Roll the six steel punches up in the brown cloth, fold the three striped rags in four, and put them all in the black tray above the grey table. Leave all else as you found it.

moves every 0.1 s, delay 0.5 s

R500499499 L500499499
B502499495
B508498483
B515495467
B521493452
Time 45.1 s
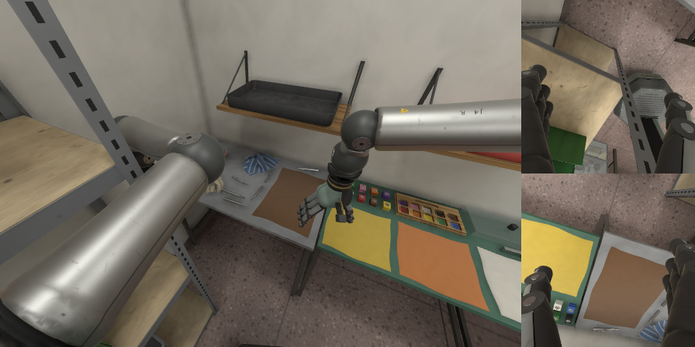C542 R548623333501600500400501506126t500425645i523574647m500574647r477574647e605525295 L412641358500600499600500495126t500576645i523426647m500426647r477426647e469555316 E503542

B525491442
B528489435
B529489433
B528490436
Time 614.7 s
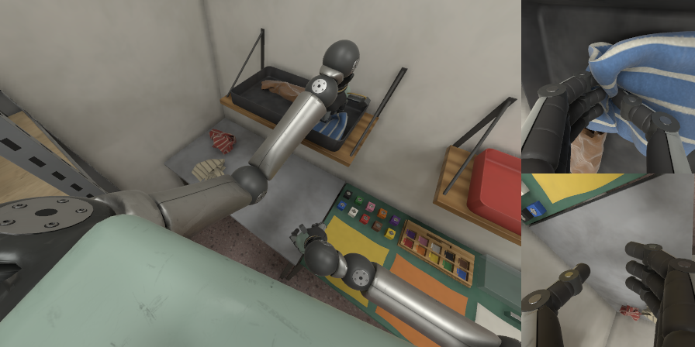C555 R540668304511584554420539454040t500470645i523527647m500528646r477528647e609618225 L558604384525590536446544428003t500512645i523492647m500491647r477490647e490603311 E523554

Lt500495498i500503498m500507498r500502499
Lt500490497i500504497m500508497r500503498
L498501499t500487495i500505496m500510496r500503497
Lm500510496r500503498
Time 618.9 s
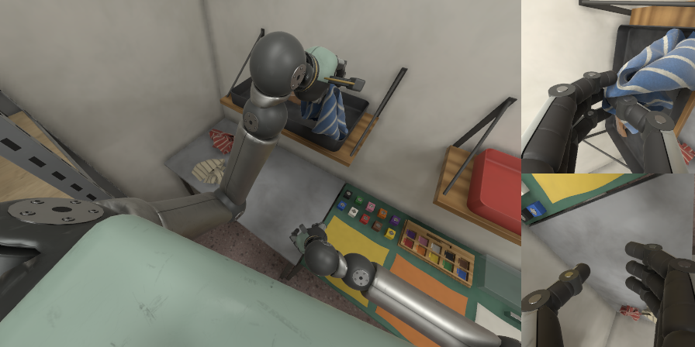C555 R540668304511584554420539454040t500470645i523527647m500528646r477528647e610618225 L535560353558544568476589462000t500508645i523500645m500490648r477499645e473619304 E523554

hold
hold
L499499499
hold
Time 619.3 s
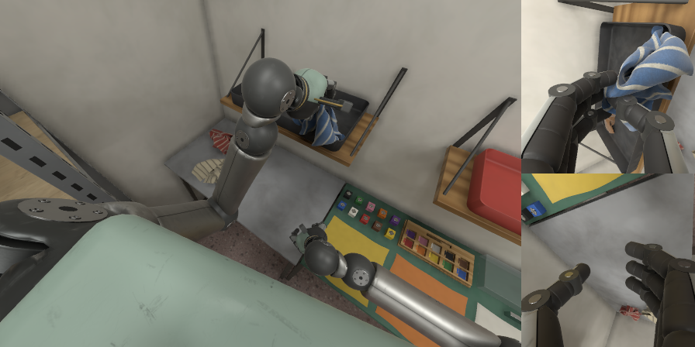C555 R540668304511584554420539454040t500470645i523527647m500528646r477528647e610618225 L534569351556550566472586458000t500508645i523500645m500490648r477499645e469623301 E523554

hold
hold
hold
hold
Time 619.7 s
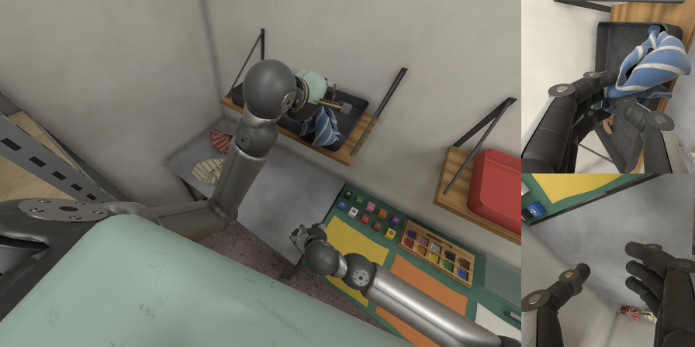C555 R540668304511584554420539454040t500470645i523527647m500528646r477528647e610618225 L534569351556550566472586458000t500508645i523500645m500490648r477499645e470623301 E523554

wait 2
L489508501498500501500
L478518504497499502500
L474522504496499502500
L475522504496499502500
L478523504495499502500
L480525504495499503500
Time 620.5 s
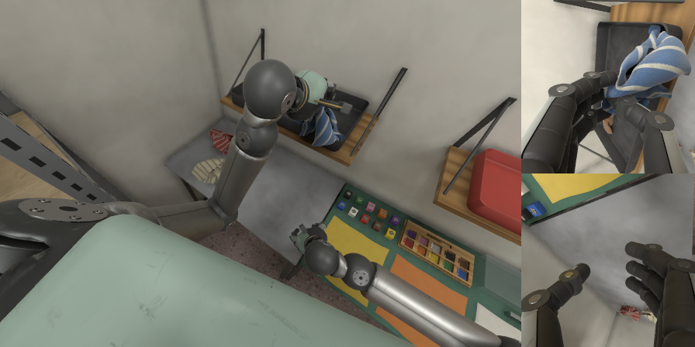C555 R540668304511584554420539454040t500470645i523527647m500528646r477528647e609618225 L533569351556551566472586458000t500508645i523500645m500490648r477499645e469624299 E523554

L482527504494498504500
L484527503494498504500
L484529503494499503500
L485529503494499503500
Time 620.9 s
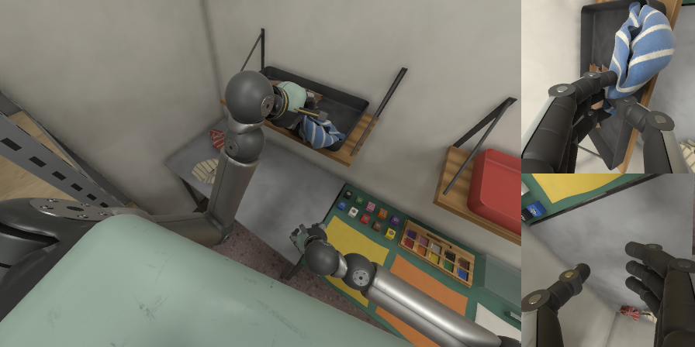C555 R540668304511584554420539454040t500470645i523527647m500528646r477528647e610618225 L523579353553556563470583452000t500508645i523500645m500490648r477499645e467630290 E523554

L486529503494498503500
L485529503494498503500
L485529503494499503500
L487528502494499503500
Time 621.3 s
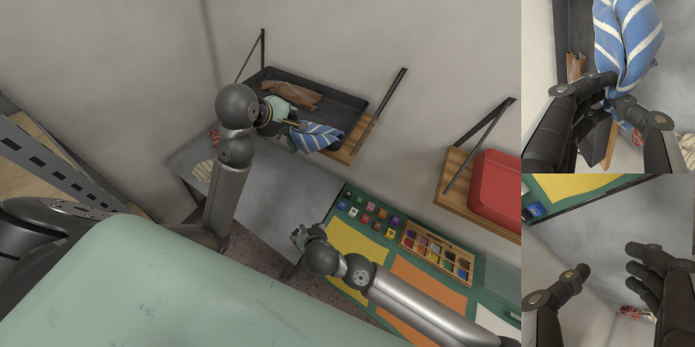C555 R540668304511584554420539454040t500470645i523527647m500528646r477528647e610618225 L515592355549564559467576445000t500508645i523500645m500490648r477499645e464633282 E523554

L487529501494498503500
L487530500494498503500
L488530500494498503500
L488530500495498503500
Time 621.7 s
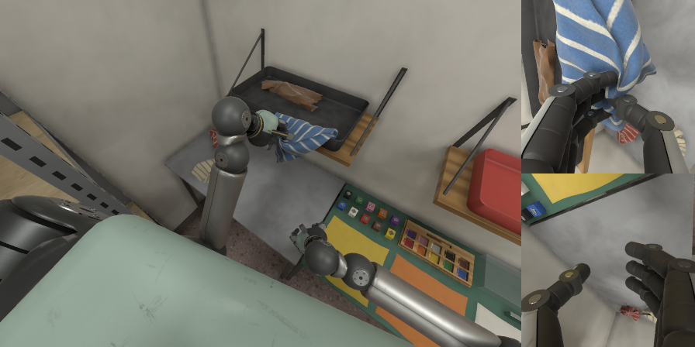C555 R540668304511584554420539454040t500470645i523527647m500528646r477528647e610618225 L509605357545571553465569437000t500508645i523500645m500490648r477499645e463635275 E523554

L488530500495498503500
L488528500495499503500
L492516500497499502500
hold
